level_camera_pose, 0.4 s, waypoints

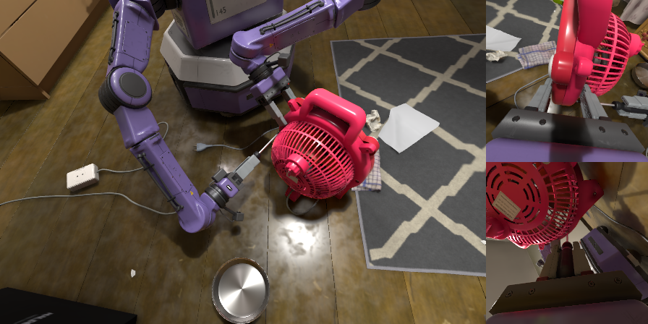R -34 575 335, 69 0 73, -39 84 37, 25. L 78 518 449, 53 67 -53, -71 -1 -71, 54. Camera 720, -9 86 50, 99 10 0
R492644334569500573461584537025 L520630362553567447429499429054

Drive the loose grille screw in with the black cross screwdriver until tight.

R492644335568500573427493568000 L519630362553567447430500429014
